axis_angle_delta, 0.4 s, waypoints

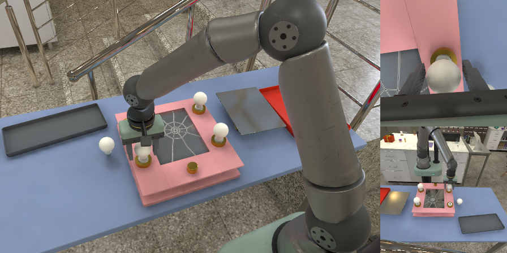R 449 268 967, 0 0 -100, 9 100 0, 60. Base. Camera -72 414 1626, 62 -34 -71, -41 -91 8

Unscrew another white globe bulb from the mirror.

position: 0.0 0.0 -0.1; rotation: 0.00 0.00 -1.00 53.8
base: 0.0 0.0 0.0
